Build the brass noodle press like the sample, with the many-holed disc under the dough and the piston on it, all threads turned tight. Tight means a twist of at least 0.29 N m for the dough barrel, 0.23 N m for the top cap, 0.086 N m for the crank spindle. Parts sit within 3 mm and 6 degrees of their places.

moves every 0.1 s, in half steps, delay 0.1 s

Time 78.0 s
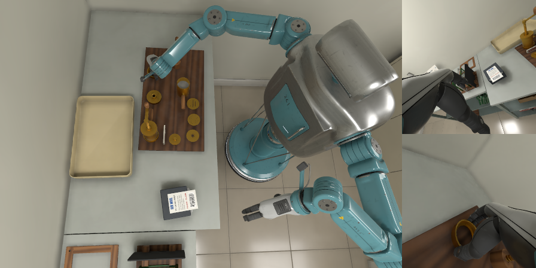C572 R469777417500600501463499593062t515508624i521585625m504586625e535702431 L569701257500600500593500537096t515512623i521394624m504394625e650674226

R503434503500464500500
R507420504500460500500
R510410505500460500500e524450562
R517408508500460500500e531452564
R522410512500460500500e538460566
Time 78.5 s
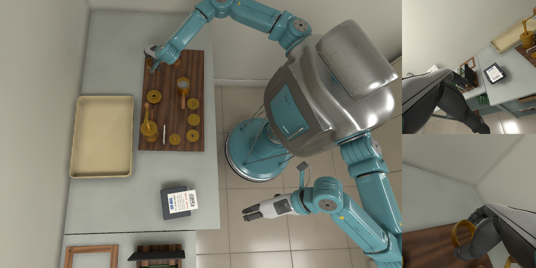C572 R471758418499600501436498577062t515508624i521585625m504585625e539692444 L569701257500600500593500537096t515512623i521394624m504394625e650675226

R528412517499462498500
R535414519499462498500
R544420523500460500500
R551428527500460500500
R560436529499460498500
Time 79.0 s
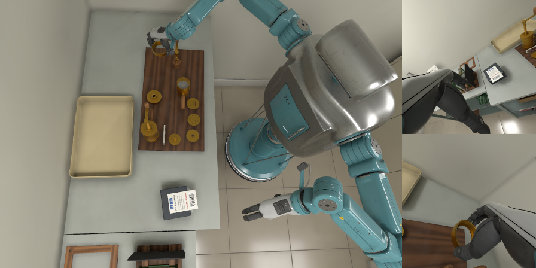C572 R480736422498600501413498549062t515508624i521585625m504585625e551685462 L569701257500600500593500537096t515512623i521394624m504394625e650675226

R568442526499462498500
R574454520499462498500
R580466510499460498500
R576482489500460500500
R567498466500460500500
